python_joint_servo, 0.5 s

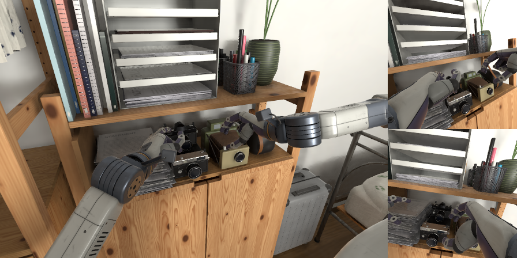R joints 106 39 -98 127 -148 68 -59, 554 -18 205, 43 49 -75, 90 -18 40, 47, tips 15 16 125, 24 78 125, 6 78 125, -10 40 66, -22 39 59. L joints 33 51 -19 127 58 -50 45, 539 147 184, 32 -64 -70, -85 12 -51, 5, tips 60 -84 79, 22 -69 129, 4 -139 114, -17 -140 103, -39 -125 83. Torso joints 639. Base. Camera 50 266 520, 85 -29 -45, -33 -94 0
right.servo_j([1.851, 0.686, -1.705, 2.212, -2.580, 1.184, -1.025])
right.gripper.move(0.047)
right.move_thumb(0.015, 0.016, 0.125)
right.move_index(0.024, 0.078, 0.125)
right.move_middle(0.006, 0.078, 0.125)
right.move_ring(-0.010, 0.040, 0.066)
right.move_little(-0.022, 0.039, 0.059)
left.servo_j([0.582, 0.896, -0.324, 2.215, 1.021, -0.878, 0.784])
left.gripper.move(0.005)
left.move_thumb(0.060, -0.084, 0.079)
left.move_index(0.022, -0.069, 0.129)
left.move_middle(0.004, -0.139, 0.114)
left.move_ring(-0.017, -0.140, 0.103)
left.move_little(-0.039, -0.125, 0.083)
torso.move(0.639)
base.move(0.000, 0.000, 0.000)

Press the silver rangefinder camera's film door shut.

right.servo_j([1.840, 0.542, -1.854, 1.949, -2.639, 1.073, -1.280])
right.move_middle(0.007, 0.077, 0.125)
right.move_little(-0.021, 0.039, 0.059)
left.servo_j([0.773, 0.768, -0.577, 1.992, 0.959, -0.835, 0.374])
left.move_index(0.022, -0.068, 0.129)
left.move_little(-0.039, -0.126, 0.082)
torso.move(0.638)
